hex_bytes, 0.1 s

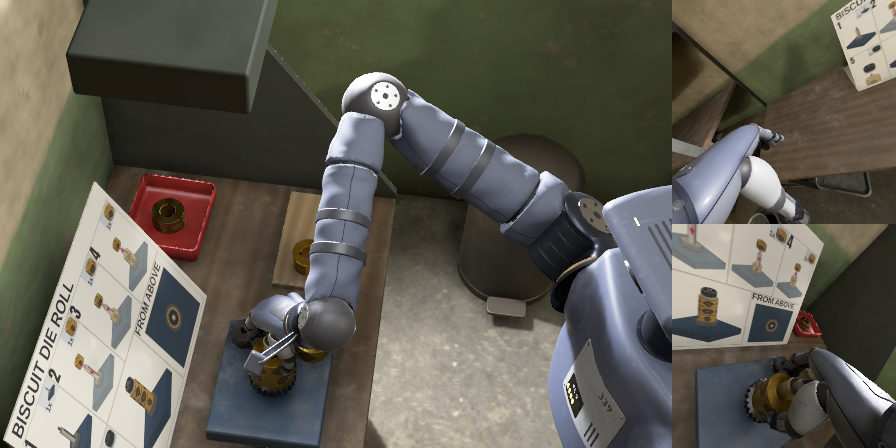R -48 1412 867, 0 100 0, -61 0 80, 48, tips 14 14 124, 24 78 125, 6 77 125, -10 43 56, -22 42 51. L 76 1248 390, 0 100 0, 97 0 24, 96, tips 15 12 123, 21 -106 124, 4 -106 125, -13 -107 122, -28 -104 102. Base. Camera 1520, 3 79 62, 100 -3 0

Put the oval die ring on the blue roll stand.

7FD80C8027F98007EFA0D7F477F80D80A84E80D80084E80D800800800800800800800800800800800800000800800800800800800800800800800800800800800800800800800
